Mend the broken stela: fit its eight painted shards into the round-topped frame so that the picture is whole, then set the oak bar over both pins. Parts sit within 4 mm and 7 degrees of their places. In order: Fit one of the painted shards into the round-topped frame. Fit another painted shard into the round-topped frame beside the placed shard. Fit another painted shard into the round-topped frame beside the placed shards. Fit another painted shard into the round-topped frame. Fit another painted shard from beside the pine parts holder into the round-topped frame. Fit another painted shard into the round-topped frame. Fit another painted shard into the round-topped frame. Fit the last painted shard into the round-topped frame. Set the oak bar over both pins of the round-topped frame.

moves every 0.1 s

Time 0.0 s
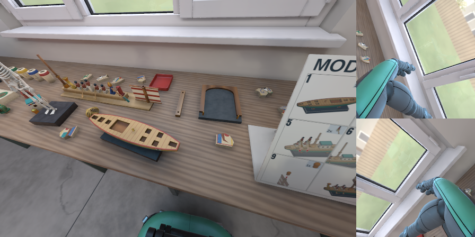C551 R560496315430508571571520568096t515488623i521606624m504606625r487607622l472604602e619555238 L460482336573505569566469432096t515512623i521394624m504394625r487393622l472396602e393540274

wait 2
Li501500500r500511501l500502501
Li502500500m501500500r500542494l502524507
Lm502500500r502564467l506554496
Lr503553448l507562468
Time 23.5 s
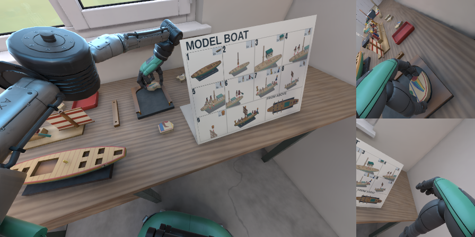C551 R600508280518594529515468594096t515488623i521606624m504606625r487607622l472604602e626521186 L468584367500600501598500520057t515488624i524417625m506416625r490457556l478458551e451526299

L500500499m501505499
L499501499501500498500
L498502500501500496500
L498502500501500495500
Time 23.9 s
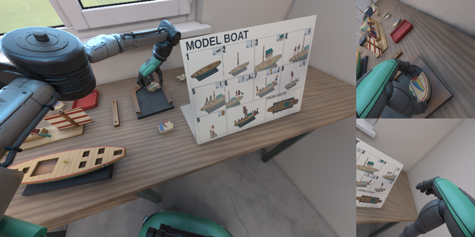C551 R600508280518594529515468594096t515488623i521606624m504606625r487607622l472604602e626521186 L468585367503600502598496520057t515488624i524417625m506416625r490457556l478458551e448525299

L499502499500500496500
L499502500
L500503500
L500503500
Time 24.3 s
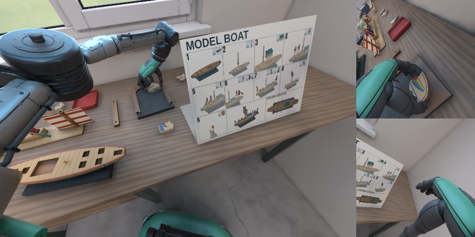C551 R600508280518594529515468594096t515488623i521606624m504606625r487607622l472604602e626521186 L468586367506600502598494520057t515488624i524417625m506416625r490457556l478458551e447526299

L500502499
L500503499
L500499500
hold
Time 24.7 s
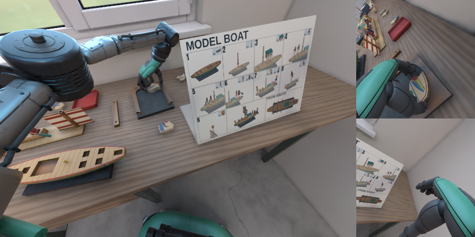C551 R600508280518594529515468594096t515488623i521606624m504606625r487607622l472604602e626521186 L468586367505600502598494520057t515488624i524417625m506416625r490457556l478458551e447526299

hold
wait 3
Lt501492500i499505500m500503500
Lt500498500i500501500m500501500
L500498499t500501500i500499500m500499500
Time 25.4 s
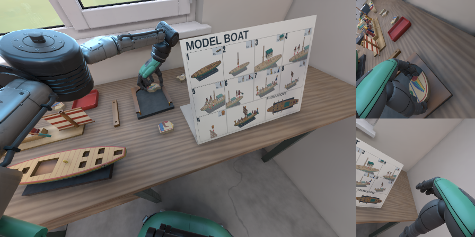C551 R600508280518594529515468594096t515488623i521606624m504606625r487607622l472604602e626521186 L468586367506600502598494520058t515489625i524416625m506415625r490457556l478458551e447526299

L500497499t500501500i500498500m500498500
Lt500502500i500498500m500498500
Lt500502500i500497500m500497500
Lt500506500i500496500m500496500r500501502l500501501
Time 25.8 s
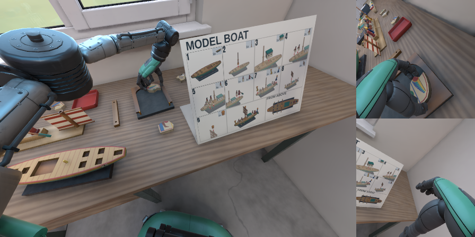C551 R600508280518594529515468594096t515488623i521606624m504606625r487607622l472604602e626521186 L468585366506600502598494520063t515491625i524413626m506412625r490458556l478458551e446526299

Lt500505500m500498500r500501504l501503503
Lr500503505l501502505
Lr500501506l501501503
Ll500500502
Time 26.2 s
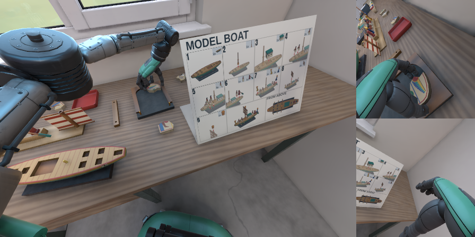C551 R600508280518594529515468594096t515488623i521606624m504606625r487607622l472604602e626521186 L468585366506600502598494520070t515496625i524411626m506411625r490460562l479461555e446526299

Lr500499503l500500502
Lr500500502
Lr500500502
Ll500500502
hold
L500497500
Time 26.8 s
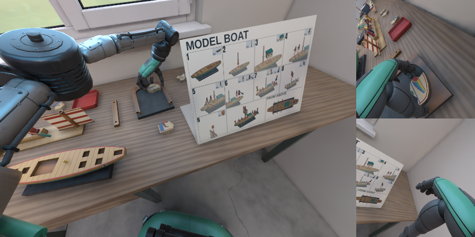C551 R600508280518594529515468594096t515488623i521606624m504606625r487607622l472604602e626521186 L468585366506600502598494520070t515496625i524411626m506411625r490459566l478461559e446526299

L500492500l501500501
L500485499
L500478499
L499472500502505500500
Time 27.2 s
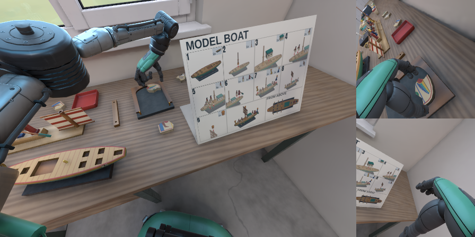C551 R600508280518594529515468594096t515488623i521606624m504606625r487607622l472604602e626521186 L468579366506600502598494520070t515496625i524411626m506411625r490459566l479461559e446523299

L498467500506514501500
L497467499510520502500
L497469498513523502500e462474488
L498470498514524503500
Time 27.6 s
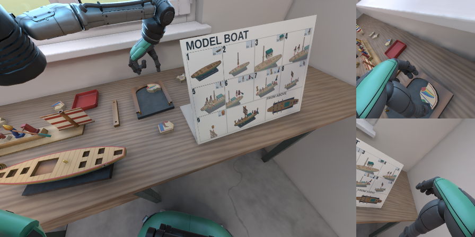C551 R600508280518594529515468594096t515488623i521606624m504606625r487607622l472604602e626521186 L467564367506598516599496488070t515496625i524411626m506411625r490459566l479461559e433513295

L498471497515523505500
L497472496515522506500
L496473496515522507500
L495472495513523508500
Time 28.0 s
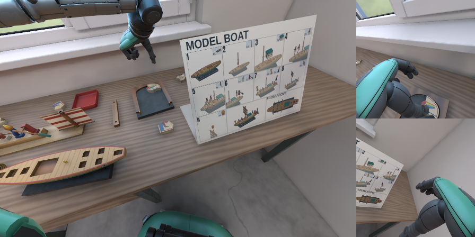C551 R600508280518594529515468594096t515488623i521606624m504606625r487607622l472604602e626521186 L466552366505593536589512456070t515496625i524411626m506411625r490459566l479461559e419507288

L494471493512523510500e471490480
L492472491509523511500e469492477
L489473487504524512500e468496475
L489475492502524513500
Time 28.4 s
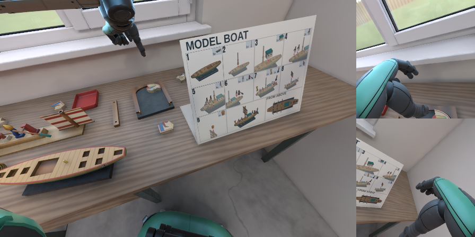C551 R600508280518594529515468594096t515488623i521606624m504606625r487607622l472604602e626521186 L462540362505590544565531430070t515496625i524411626m506411625r490459566l479461559e405504279

L494476505502524513500
L501480517502525512500
L506485525502525512500
L509489529503525512500e501500501
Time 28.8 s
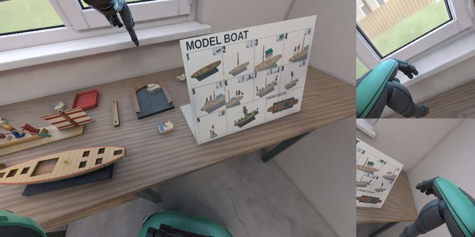C551 R600508280518594529515468594096t515488623i521606624m504606625r487607622l472604602e626521186 L463532370504589545528542414070t515496625i524411626m506411625r490459566l479461559e400505274

L511491530504525512500e503500503
L511492528504520509500e507499506
L510495525502512505500
L507497518501506501500
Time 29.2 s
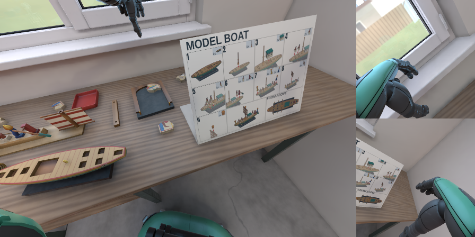C551 R600508280518594529515468594096t515488623i521606624m504606625r487607622l472604602e626521186 L467529382505588547501547412070t515496625i524411626m506411625r490459566l479461559e403505277

L504499508501502500500
hold
hold
L500500500
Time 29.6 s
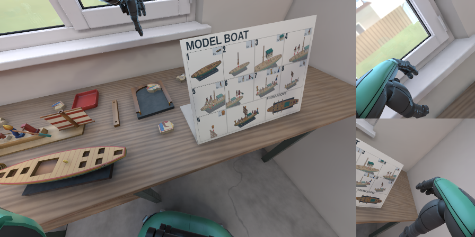C551 R600508280518594529515468594096t515488623i521606624m504606625r487607622l472604602e626521186 L467529383506588548500548412070t515496625i524411626m506411625r490459566l479461559e404505278

B501498495
B503491481
B506481463
B508474449
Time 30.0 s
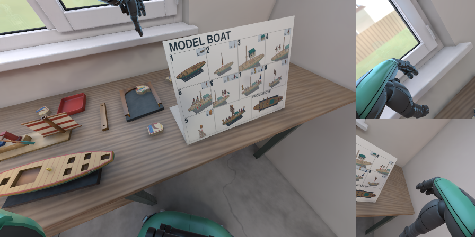C551 R600507280518594529515468594096t515488623i521606624m504606625r487607622l472604602e626521188 L467529383507588548501548412070t515496625i524411626m506411625r490459566l479461559e402505275

B510470442
B509471444
B507477454
B504486470
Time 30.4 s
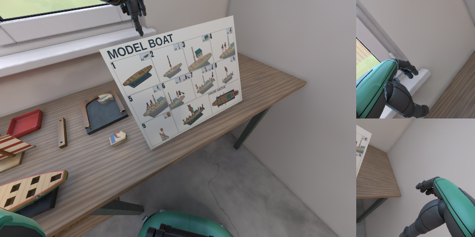C551 R600508280517594529515468594096t515488623i521606624m504606625r487607622l472604602e625521186 L467529383505588547500547412070t515496625i524411626m506411625r490459566l479461559e403505277

hold
hold
hold
hold
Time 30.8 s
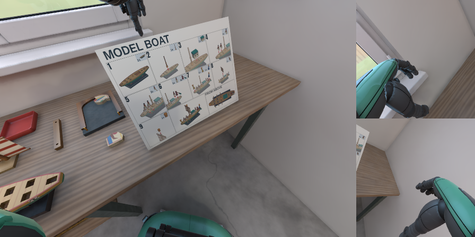C551 R600508280518594529515468594096t515488623i521606624m504606625r487607622l472604602e627521186 L467529383506588548501548412070t515496625i524411626m506411625r490459566l479461559e405505278

hold
hold
hold
hold
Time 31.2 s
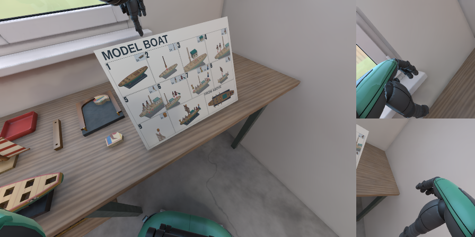C551 R600508280518594529515468594096t515488623i521606624m504606625r487607622l472604602e626521186 L467529383506588548500548412070t515496625i524411626m506411625r490459566l479461559e404505278

L497502511501503502500t500502500i500498500m500498500
L495505524502507505500
L493510532502515509500m500498500
L491513534503521512500
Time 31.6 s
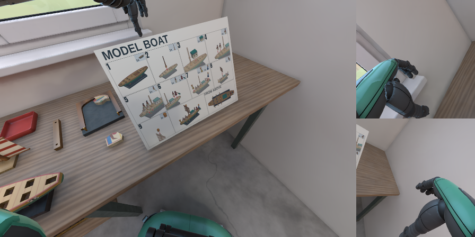C551 R600508280518594529515468594096t515488623i521606624m504606625r487607622l472604602e626521186 L465532393505587548482548414073t515497625i524409626m506409625r490459566l479461559e406507280

L489517529503523513500
L488520521502522514500
L488524508502522514500
L489528492502524514500
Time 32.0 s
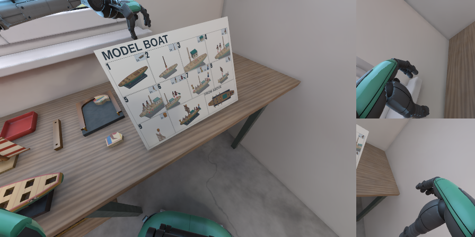C551 R600508280518594529515468594096t515488623i521606624m504606625r487607622l472604602e626521186 L460542399503587549445543428073t515497625i524409626m506409625r490459566l479461559e408513284

L488529480502525514500
L491527472501525515500
L494526469500526515500e484515491
L497527470499526515500e489511493
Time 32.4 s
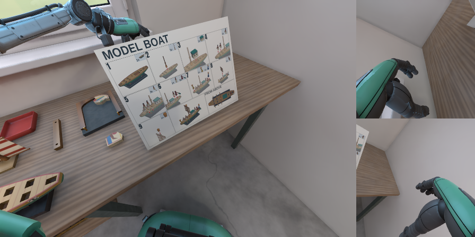C551 R600508280518594529515468594096t515488623i521606624m504606625r487607622l472604602e626521186 L457553388503587549415528455073t515497625i524409626m506409625r490459566l479461559e400521280

L499529471499526514500
L500531472499527514500
L502531476495526513500
L504530480490525512500
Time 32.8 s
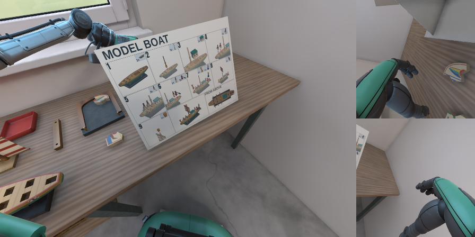C551 R600508280518594529515468594096t515488623i521606624m504606625r487607622l472604602e626522186 L458567377504590544401509490073t515497625i524409626m506409625r490459566l479461559e398526280

L507530484487525510500
L509530487485525508500
L510528490488519505500e530505521
L509524492493511502500
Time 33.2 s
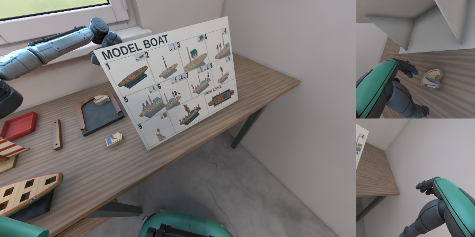C551 R600508280518594529515468594096t515488623i521606624m504606625r487607622l472604602e626521186 L461579371506597525402501520073t515497625i524409626m506409625r490459566l479461559e409529288

L505516494497505501500
L502507497
hold
hold
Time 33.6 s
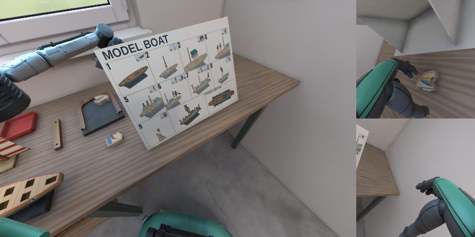C551 R600508280518594529515468594096t515488623i521606624m504606625r487607622l472604602e626521186 L462583370506597524403500523073t515497625i524409626m506409625r490459566l479461559e411531289

L504502497
L507504494500501501500
L507505493
L507506493
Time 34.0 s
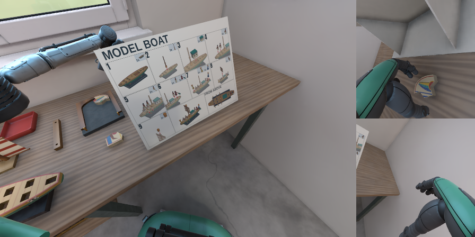C551 R600508280518594529515468594096t515488623i521606624m504606625r487607622l472604602e626521186 L465584368505597523403499524073t515497625i524409626m506409625r490459566l479461559e410531289

L504509496
L502512499
L501511500
L500509500
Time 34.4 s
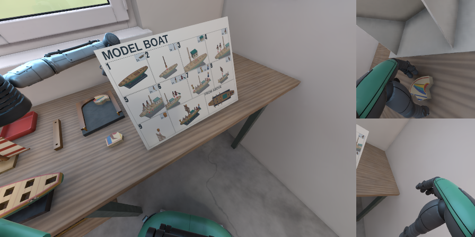C551 R600508280518594529515468594096t515488623i521606624m504606625r487607622l472604602e626521186 L466589367505597523403500524073t515497625i524409626m506409625r490459566l479461559e410533289

L499505500
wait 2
Lt500498500i500502500m500503500
L500499499t500492500i500508500m500508500
Lt500489500i500511500m500512500
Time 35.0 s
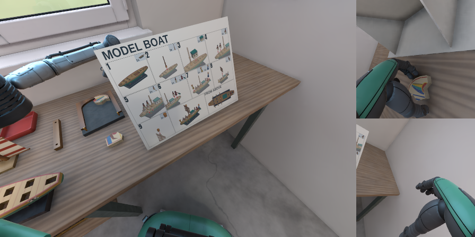C551 R600508280518594529515468594096t515488623i521606624m504606625r487607622l472604602e626521186 L466590367505597523403500524065t515493625i524414626m506414625r490459566l479461559e410533289

L500499500t500489500i500511500m500512500
Lt500490500i500512500m500512500
Lt500490500i500512500m500501500
Lt500501500i499500500m500501500
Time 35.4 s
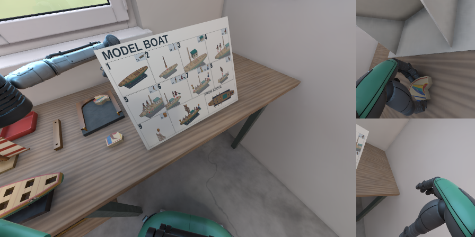C551 R600508280518594529515468594096t515488623i521606624m504606625r487607622l472604602e626521186 L466590367505597523403500524047t514486625i524425626m506422626r490459566l479461559e410533289

Lt501496499i499499499m500502499r500500499l500500499
Lt502491499i499501499m500505499r500500497l500500497
Lt501489499i500504499
Lt500488499i500507500m500507499r500500497
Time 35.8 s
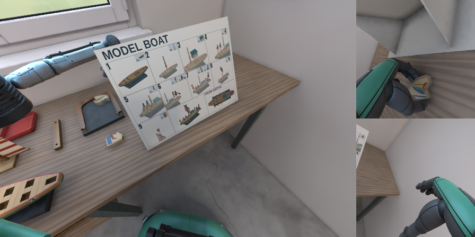C551 R600508280518594529515468594096t515488623i521606624m504606625r487607622l472604602e626521186 L466590367505597523403500524046t515484625i524424625m506423625r490460563l479461556e410533289

Li500507499r500500497l501499498
Li499507499m500508498l501499498
Lt500488498r500500497l501499498
Lr500500497l500500498
hold
Lm500506499r499499497l500500498
L500498500
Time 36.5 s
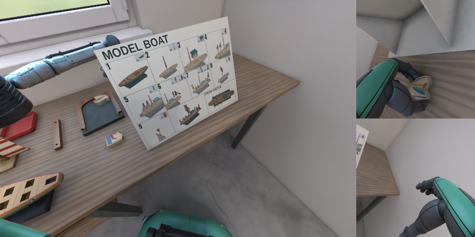C551 R600508280518594529515468594096t515488623i521606624m504606625r487607622l472604602e626521186 L466590367505597523403500524046t515485624i523425625m506424625r490459558l479460553e410533289

L500494500
L499487500r500499499l500499499
L495477500502494499500e489488493
L490471500504487497500
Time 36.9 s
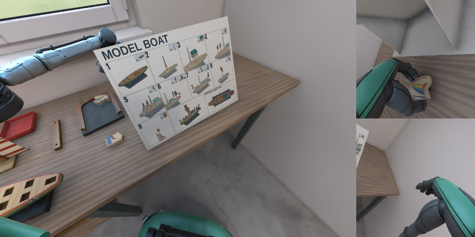C551 R600508280518594529515468594096t515488623i521606624m504606625r487607622l472604602e626521186 L464583367505597526402500518046t515485624i523425625m506424625r490458557l478459551e408531287

L483476501507480495500r500499499l500499499
L478486502510476493500
L475492502511474492500
L473494502510473491500
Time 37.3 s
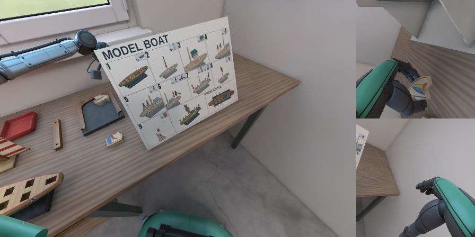C551 R600508280518594529515468594096t515488623i521606624m504606625r487607622l472604602e626521186 L456578369503592538401508487046t515485624i523425625m506424625r490458556l478458551e394529276

L473494500507473490500
L472495499503473489500e480498473
L472495498501472489500
L471495497500472489500
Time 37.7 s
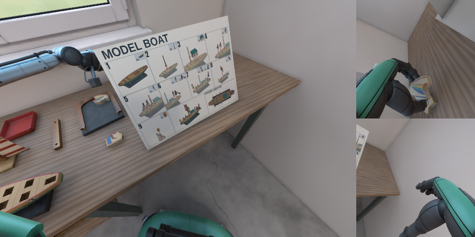C551 R600508279518594529515468594096t515488623i521606624m504606625r487607622l472604602e626521186 L442575368498589545420526446046t515485624i524425625m506424625r490458556l478458551e385529263

L472495495500472489500
L472495494500472489500
L472494494499472489500
L472494494498471489500
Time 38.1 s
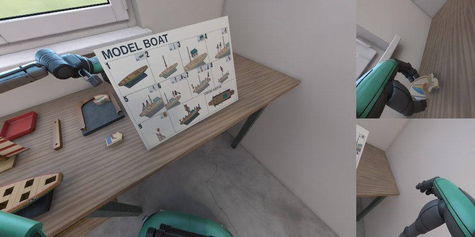C551 R600508279518594529515468594096t515488623i521606624m504606625r487607622l472604602e626522186 L430573366495590543454536419046t515485624i523425625m506424625r490458556l478458551e380531253

L473495493495472490500t499488498i500505499
L474495493493472490500
L474495492491472491500
L476495491490473492500
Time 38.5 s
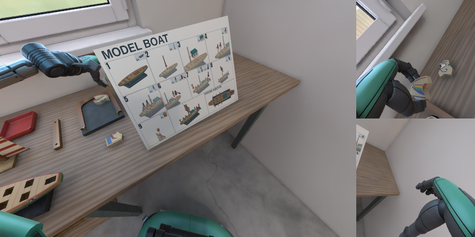C551 R600508279518594529515468594096t515488623i521606624m504606625r487607622l472604602e626522186 L419571362493595530496530405046t514485624i524425625m506424625r490458556l478458551e378532250

L477496489489473494500
L478496488488472495500
L479496487487472496500
L480497486487473497500e505491514
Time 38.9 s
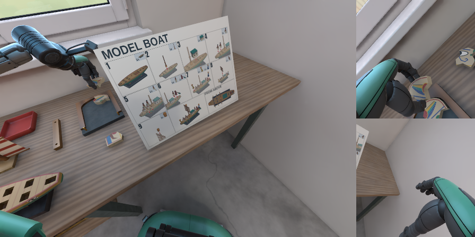C551 R600508279518594529515468594096t515488623i521606624m504606625r487607622l472604602e626522186 L409570356492599510537512408046t514485624i524425625m506423625r490458556l478458551e379530253

L482498485487473499500e507490515
L482498484488472501500e508491517
L482501483488472502500
L483504484489472503500
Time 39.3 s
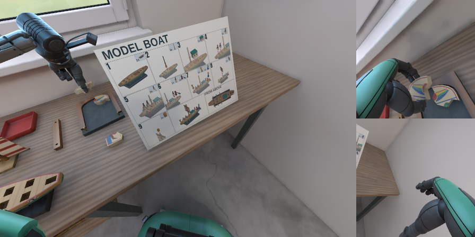C551 R600508280518594529515468594096t515488623i521606624m504606625r487607622l472604602e626521186 L401570348491599490571499430046t514485624i524425625m506423625r490458556l478458551e382527259

L485510485490472504500t501488499
L488517487491473505500
L493521492494480504500
L497522496497489503500
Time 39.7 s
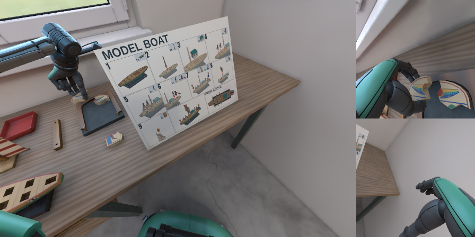C551 R600508280518594529515468594096t515488623i521606624m504606625r487607622l472604602e626521186 L397577343491597477591498458046t514485624i524425625m506423625r490458556l478458551e386527265

L498514498499495501500
hold
hold
hold
hold
